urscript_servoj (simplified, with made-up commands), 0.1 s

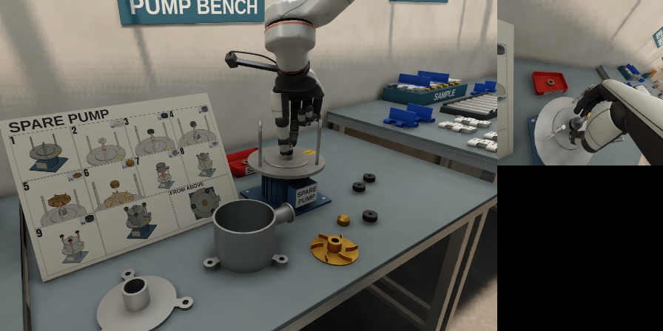R joints -22 28 102 -64 68 95, 640 91 155, 0 -1 -100, 44 -90 1, 39, tips 21 36 177, 34 96 178, 9 97 178, -14 55 90, -30 54 81. Torso joints 542. Base. Camera 215 708 426, 61 -68 -41, -75 -66 -1
servoj([-0.3836, 0.4856, 1.7756, -1.1228, 1.1787, 1.6607])
rq_move(182)
set_thumb([0.021, 0.036, 0.177])
set_index([0.034, 0.096, 0.178])
set_middle([0.009, 0.097, 0.178])
set_ring([-0.014, 0.055, 0.090])
set_little([-0.030, 0.054, 0.081])
set_torso([0.542])
set_base([0.000, 0.000, 0.0000])

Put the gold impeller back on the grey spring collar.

servoj([-0.3832, 0.4852, 1.7748, -1.1227, 1.1794, 1.6594])
set_index([0.034, 0.097, 0.178])
set_middle([0.009, 0.096, 0.178])
set_ring([-0.014, 0.056, 0.093])
set_little([-0.029, 0.055, 0.083])
set_base([0.000, 0.000, 0.0001])
